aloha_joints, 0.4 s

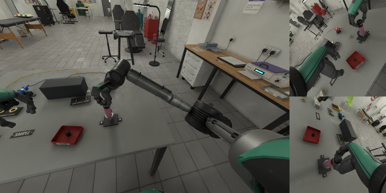R joints 62 23 -52 101 50 -78 12, 526 20 933, 1 -1 -100, 70 72 1, 22, tips 15 28 124, 24 64 125, 6 65 125, -10 43 56, -22 42 51. L joints 110 83 -97 117 93 -58 2, 476 281 994, -1 0 -100, -84 54 1, 42, tips 15 -18 125, 24 -75 126, 7 -76 125, -10 -40 66, -21 -40 59. Torso joints 235. Base. Head -20 34. Camera 140 -30 1293, 70 -28 -66, -33 -94 4
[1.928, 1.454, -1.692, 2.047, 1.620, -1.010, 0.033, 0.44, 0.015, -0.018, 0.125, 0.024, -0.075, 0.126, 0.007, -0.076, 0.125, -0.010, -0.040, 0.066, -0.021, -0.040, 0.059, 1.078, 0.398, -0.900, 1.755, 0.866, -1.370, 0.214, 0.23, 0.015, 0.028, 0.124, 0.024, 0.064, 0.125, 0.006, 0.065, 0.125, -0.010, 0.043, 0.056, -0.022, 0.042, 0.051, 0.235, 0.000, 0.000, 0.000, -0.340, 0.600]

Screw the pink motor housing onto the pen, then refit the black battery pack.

[1.927, 1.445, -1.692, 2.036, 1.623, -1.010, 0.031, 0.44, 0.015, -0.018, 0.125, 0.024, -0.075, 0.126, 0.007, -0.076, 0.125, -0.010, -0.040, 0.066, -0.021, -0.040, 0.059, 1.051, 0.402, -0.914, 1.737, 0.851, -1.340, 0.202, 0.07, 0.017, 0.054, 0.114, 0.022, 0.051, 0.121, 0.006, 0.053, 0.120, -0.010, 0.043, 0.056, -0.022, 0.042, 0.051, 0.234, 0.000, 0.000, 0.000, -0.341, 0.600]
